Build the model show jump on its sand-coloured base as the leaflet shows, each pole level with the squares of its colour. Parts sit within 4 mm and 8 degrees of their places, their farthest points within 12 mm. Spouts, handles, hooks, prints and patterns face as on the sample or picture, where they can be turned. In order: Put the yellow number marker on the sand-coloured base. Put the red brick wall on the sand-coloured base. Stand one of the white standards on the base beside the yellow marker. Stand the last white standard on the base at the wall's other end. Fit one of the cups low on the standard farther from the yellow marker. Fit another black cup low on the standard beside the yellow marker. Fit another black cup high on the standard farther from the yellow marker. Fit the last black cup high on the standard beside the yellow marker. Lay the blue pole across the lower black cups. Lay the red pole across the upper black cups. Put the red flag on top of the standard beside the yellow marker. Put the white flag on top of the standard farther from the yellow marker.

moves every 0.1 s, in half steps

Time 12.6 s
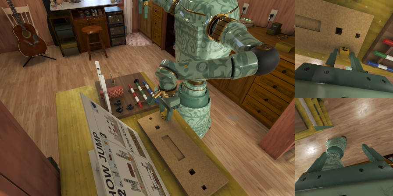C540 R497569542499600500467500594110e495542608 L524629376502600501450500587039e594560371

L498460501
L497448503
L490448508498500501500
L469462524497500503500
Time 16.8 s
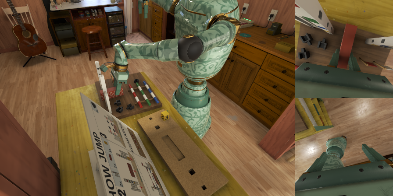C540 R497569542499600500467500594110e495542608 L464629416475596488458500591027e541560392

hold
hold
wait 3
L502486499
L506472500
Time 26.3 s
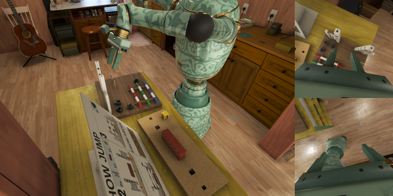C540 R497569542499600500467500594110e495542609 L462590417463589474445501583042e546542391

L432486581498536505500
L436496570500528504500
L450508547499518503500
L466518523499508503500
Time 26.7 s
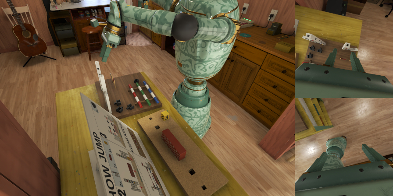C540 R496569542499600500467500594110e495542608 L450590429457588480461502592042e536545401

L483514507
hold
hold
hold
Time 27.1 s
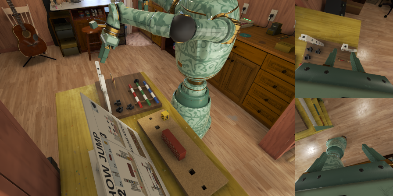C540 R497569542499600500467500594110e495542609 L449591430457588480461501592042e535546402

L500500500
hold
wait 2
L495512498
L485528495502502499500
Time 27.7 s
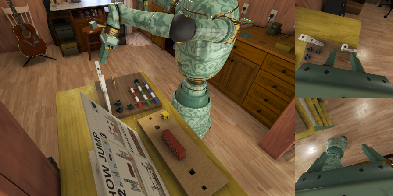C540 R497569542499600500467500594110e495542609 L449591430456588480461501592042e534547402

L477544492
L474550489501502502500
L476548490
L482540492501500502500
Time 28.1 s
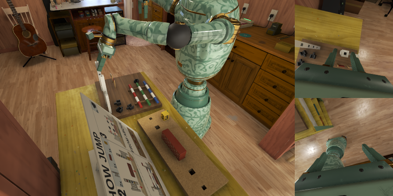C540 R497569542499600500467500594110e495542609 L443602428456588482462500592042e532553404

L485528495
L490520496
L495510498
L499504498
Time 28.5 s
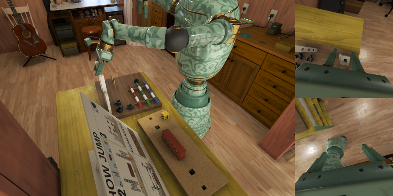C540 R497569542499600500467500594110e495542609 L441607427456588482462500592042e531557405

hold
L502498499500500500460
L502498499500500500460
L502498499500500500464
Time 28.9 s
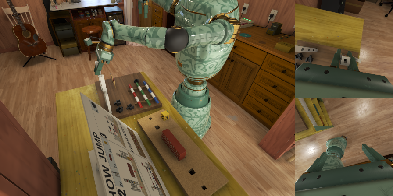C540 R497569542499600500467500594110e495542609 L441607427456588482462500592016e531557405

hold
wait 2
L501486502
L501474502
L501466502
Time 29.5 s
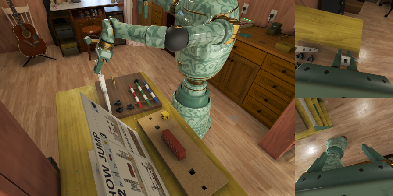C540 R497569542499600500467500594110e495542609 L441605427456588482462500592016e531555405

L502464499
L502450499
L504440498
L515444489
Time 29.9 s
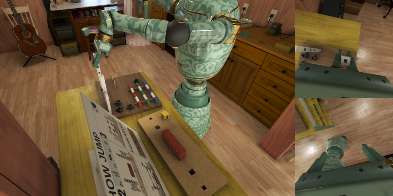C540 R496569542499600500467500594110e495542609 L441595426456588482462500592016e531551406

L530458472500498500500
L551476451e544480449
L567486437499496498500
L578492428499496498500
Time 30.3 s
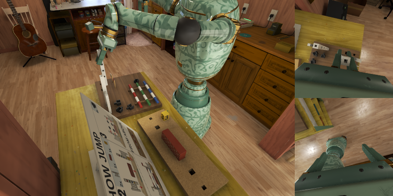C540 R496569542499600500467500594110e495542609 L450589417456588481460500592016e540547396

L582494427499496498500
L582494427501496497500
L583492424501494497500
L583492424
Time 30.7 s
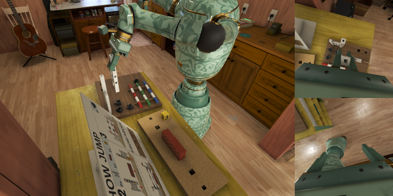C540 R497569542499600500467500594110e495542609 L467587402457588480457500590016e556547383

L583492424499494498500
L581492425499494498500
L583492424499494498500
L581492425499496498500
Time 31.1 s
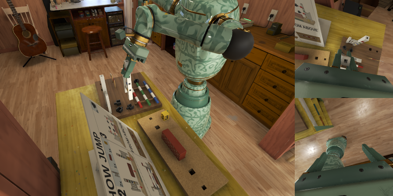C540 R497569542499600500467500594110e495542609 L484586386458588478454500589016e575550375

L581494425501496497500
L581496425501494497500
L579496426
L575502432500496500500
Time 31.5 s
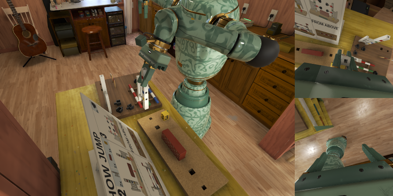C540 R497569542499600500467500594110e495542609 L501585370460589477451501587016e592554371

L567512442
L546520459
L525524477
L509516490
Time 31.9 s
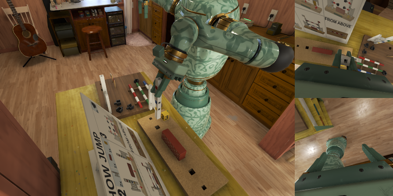C540 R497569542499600500467500594110e495542609 L511588361460589477451500587016e603558371

hold
hold
hold
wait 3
L501512502
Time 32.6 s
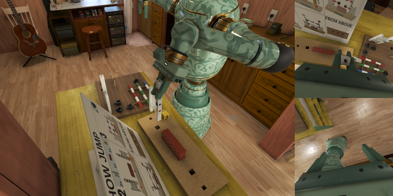C540 R497569542499600500467500594110e495542609 L511589361460589477451501587016e604558371

L501528502
L502540499500498500500
L502542499501498502500
L500538500
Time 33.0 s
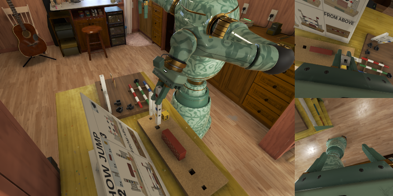C540 R497569542499600500467500594110e495542609 L511596360460589476450500586016e605560371

L501528502
L501514502
hold
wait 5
L500502500
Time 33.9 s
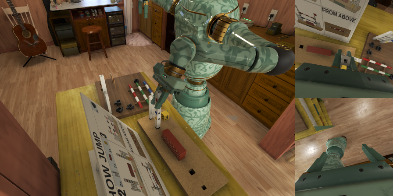C540 R497569542499600500467500594110e495542609 L511600361460588477450500586016e606561371

L500506500
L502510499500502500500
L503512501
L503512501
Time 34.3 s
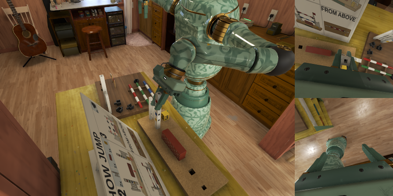C540 R497569542499600500467500594110e495542609 L511602361459588477451500587016e606561371

L500512500
L500514500
L500514500
L500512500
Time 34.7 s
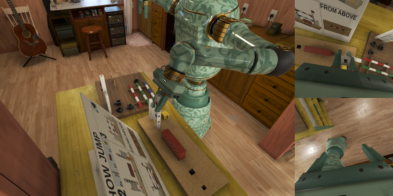C540 R497569542499600500467500594110e495542609 L511605361459588477450500587016e606562371

L500512500
L500512500
L500514500
L500518500
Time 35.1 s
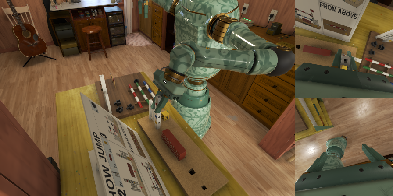C540 R497569542499600500467500594110e495542609 L511606361459588477451500587016e606562371

L500524500
L499526498
L498502496500500500500
L499502498502500499500
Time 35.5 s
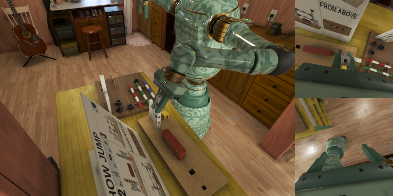C540 R497569542499600500467500594110e495542609 L511606361459588477451500587016e607562371

L497502499
hold
hold
hold
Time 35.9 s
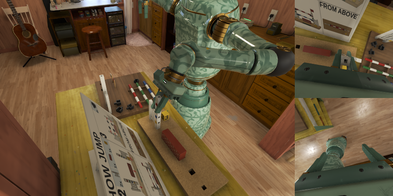C540 R497569542499600500467500594110e495542609 L511606361459588477451500587016e606562371

L500500500
hold
hold
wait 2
L500500500500500500521
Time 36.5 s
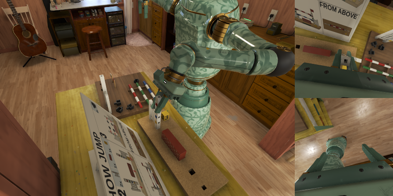C540 R497569542499600500467500594110e495542609 L511606361459588477451500587017e606562371

hold
hold
hold
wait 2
L509484505
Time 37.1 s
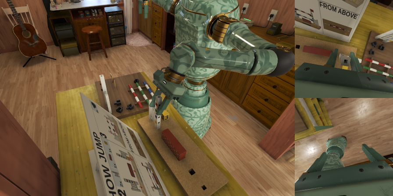C540 R497569542499600500467500594110e495542609 L511606361459588477451500587037e606562371

L517466510
L528442514
L532428519
L526430522
